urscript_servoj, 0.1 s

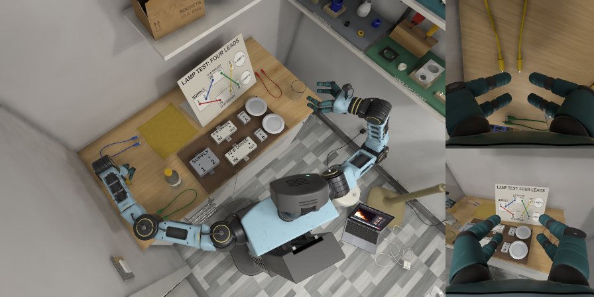R joints 24 70 40 129 102 -86 103, 391 -297 414, 80 47 -37, 50 -87 0, 59, tips 19 -38 131, 19 38 131, -19 38 131, -19 -38 131. L joints 79 64 -71 54 82 -98 113, 497 548 61, -6 -3 -100, 55 -83 -1, 22, tips 19 20 109, 19 -19 109, -19 -20 109, -19 20 109. Torso joints 694. Base. Camera 44 251 1260, 32 -15 -94, -41 -91 0
servoj([0.4273, 1.2182, 0.7043, 2.2438, 1.7766, -1.4954, 1.7980]) # right
rq_move(120) # right
set_thumb([0.019, -0.038, 0.131]) # right
set_index([0.019, 0.038, 0.131]) # right
set_middle([-0.019, 0.038, 0.131]) # right
set_ring([-0.019, -0.038, 0.131]) # right
servoj([1.3804, 1.1090, -1.2430, 0.9384, 1.4280, -1.7067, 1.9651]) # left
rq_move(204) # left
set_thumb([0.019, 0.020, 0.109]) # left
set_index([0.019, -0.019, 0.109]) # left
set_middle([-0.019, -0.020, 0.109]) # left
set_ring([-0.019, 0.020, 0.109]) # left
set_torso([0.694])
set_base([0.000, 0.000, 0.0000])

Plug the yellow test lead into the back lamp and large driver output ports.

servoj([0.4266, 1.2180, 0.7034, 2.2436, 1.7751, -1.4946, 1.7975]) # right
rq_move(118) # right
servoj([1.2757, 1.1465, -1.2373, 1.0023, 1.4677, -1.6185, 2.0014]) # left
set_index([0.019, -0.020, 0.109]) # left
